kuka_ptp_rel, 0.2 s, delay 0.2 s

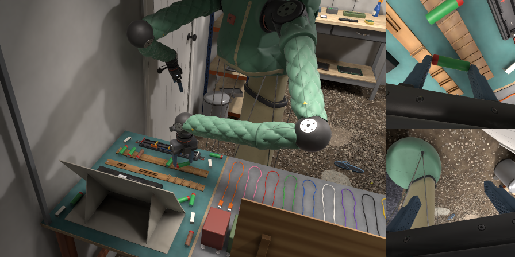R joints 83 -17 146 138 -50 -50 -121, 226 -394 86, -29 0 -96, -18 -98 6, 110. L joints 52 54 -89 118 55 -75 -30, 563 231 69, 1 0 -100, -99 14 -1, 64. Torso joints 917. Base. Camera 1153 1152 1004, -47 -68 -57, -84 53 6

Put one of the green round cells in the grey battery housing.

R: PTP_REL {A1 0.11, A2 -0.05, A3 -0.01, A4 0.14, A5 -0.02, A6 -0.02, A7 -0.01}
L: PTP_REL {A1 0.56, A2 -1.84, A3 -2.87, A4 2.21, A5 -1.86, A6 -0.19, A7 -8.02}
L: GRIP(54.3)
SET_torso({t1 -1.1})
